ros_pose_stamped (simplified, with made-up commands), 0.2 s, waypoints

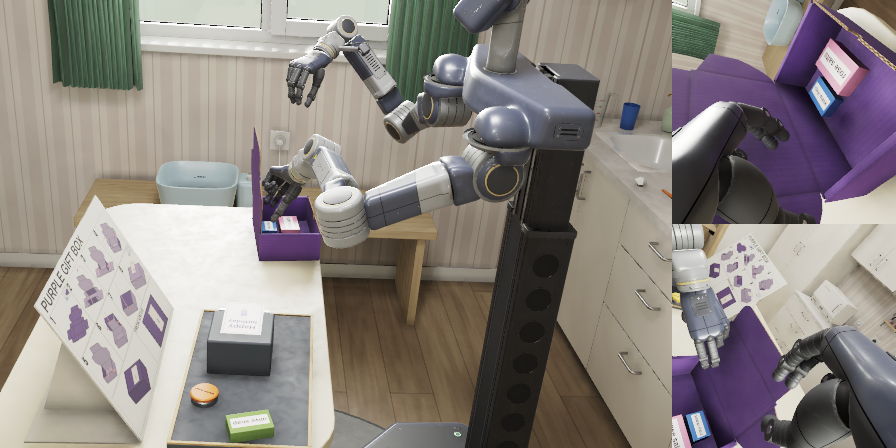R 420 -381 1177, 22 27 -94, 61 71 35, 34, tips 15 22 124, 23 71 125, 6 72 125, -10 40 65, -21 39 59. L 488 -150 972, 49 4 -87, -10 99 -1, 74, tips 15 -2 124, 23 -91 125, 6 -91 125, -10 -41 66, -21 -39 59. Base. Camera 519 1554 1747, -10 -90 -43, -99 7 7
right_pose: {position: {x: 0.4205, y: -0.3805, z: 1.1766}, orientation: {x: 0.341, y: 0.923, z: 0.168, w: 0.057}}
right_gripper: {position: 0.0337}
right_thumb: {thumb_x: 0.0150, thumb_y: 0.0224, thumb_z: 0.1241}
right_index: {index_x: 0.0232, index_y: 0.0707, index_z: 0.1254}
right_middle: {middle_x: 0.0061, middle_y: 0.0715, middle_z: 0.1248}
right_ring: {ring_x: -0.0096, ring_y: 0.0398, ring_z: 0.0655}
right_little: {little_x: -0.0214, little_y: 0.0389, little_z: 0.0591}
left_pose: {position: {x: 0.4881, y: -0.1502, z: 0.9723}, orientation: {x: -0.049, y: 0.966, z: 0.009, w: 0.253}}
left_gripper: {position: 0.0738}
left_thumb: {thumb_x: 0.0150, thumb_y: -0.0022, thumb_z: 0.1243}
left_index: {index_x: 0.0234, index_y: -0.0913, index_z: 0.1253}
left_middle: {middle_x: 0.0063, middle_y: -0.0908, middle_z: 0.1252}
left_ring: {ring_x: -0.0098, ring_y: -0.0406, ring_z: 0.0657}
left_little: {little_x: -0.0212, little_y: -0.0387, little_z: 0.0593}
base: {forward: 0.0000, left: 0.0000, turn_left: 0.000}

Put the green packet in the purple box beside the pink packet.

right_pose: {position: {x: 0.4205, y: -0.3805, z: 1.1766}, orientation: {x: 0.341, y: 0.923, z: 0.167, w: 0.057}}
right_gripper: {position: 0.0338}
right_thumb: {thumb_x: 0.0149, thumb_y: 0.0227, thumb_z: 0.1241}
right_index: {index_x: 0.0232, index_y: 0.0702, index_z: 0.1254}
right_ring: {ring_x: -0.0096, ring_y: 0.0398, ring_z: 0.0656}
right_little: {little_x: -0.0212, little_y: 0.0389, little_z: 0.0583}
left_pose: {position: {x: 0.4855, y: -0.0962, z: 0.9771}, orientation: {x: -0.052, y: 0.967, z: 0.012, w: 0.248}}
left_gripper: {position: 0.0741}
left_thumb: {thumb_x: 0.0151, thumb_y: -0.0022, thumb_z: 0.1243}
left_index: {index_x: 0.0234, index_y: -0.0915, index_z: 0.1253}
left_middle: {middle_x: 0.0063, middle_y: -0.0910, middle_z: 0.1252}
left_ring: {ring_x: -0.0099, ring_y: -0.0406, ring_z: 0.0652}
left_little: {little_x: -0.0210, little_y: -0.0386, little_z: 0.0592}
base: {forward: -0.0001, left: 0.0000, turn_left: 0.000}
